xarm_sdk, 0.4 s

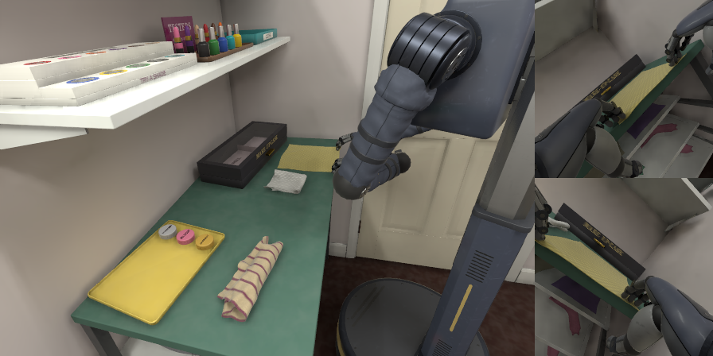R 490 -252 449, 50 30 -82, 70 42 58, 68, tips 15 6 124, 21 88 125, 4 90 125, -12 88 122, -27 88 110. L 374 -68 450, 49 5 -87, -87 -9 -49, 76, tips 15 -2 124, 21 -92 125, 4 -95 125, -13 -92 122, -27 -88 109. Base. Camera -128 812 1021, 64 -59 -50, -70 -71 -6
right.set_servo_cartesian([489.9, -252.2, 449.0, 144.7, 0.1, 121.0])
right.set_gripper_position(600)
right.move_thumb(14.9, 6.1, 124.4)
right.move_index(21.2, 88.2, 125.4)
right.move_middle(3.9, 89.6, 125.5)
right.move_ring(-12.1, 87.8, 122.0)
right.move_little(-27.2, 88.0, 109.6)
left.set_servo_cartesian([374.0, -67.7, 450.0, -150.4, 0.1, -84.2])
left.set_gripper_position(675)
left.move_thumb(14.9, -2.3, 124.5)
left.move_index(21.0, -92.5, 125.5)
left.move_middle(3.9, -94.6, 125.2)
left.move_ring(-12.7, -91.5, 122.0)
left.move_little(-26.8, -88.2, 109.4)
base.move(0.0, 0.0, 0.0)

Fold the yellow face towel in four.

right.set_servo_cartesian([511.0, -245.3, 459.9, 145.1, 0.0, 121.1])
right.set_gripper_position(462)
right.move_thumb(15.4, 13.9, 124.4)
right.move_index(21.2, 81.9, 125.4)
right.move_middle(3.9, 85.1, 125.1)
right.move_ring(-12.1, 82.3, 122.0)
right.move_little(-27.6, 84.1, 109.4)
left.set_servo_cartesian([400.3, -64.6, 458.9, -148.7, 0.0, -84.2])
left.set_gripper_position(575)
left.move_thumb(14.9, -7.6, 124.4)
left.move_index(21.0, -87.7, 126.0)
left.move_middle(3.9, -87.1, 125.2)
left.move_ring(-12.7, -85.8, 122.0)
left.move_little(-27.6, -85.8, 109.2)
base.move(0.1, 0.0, 0.0)
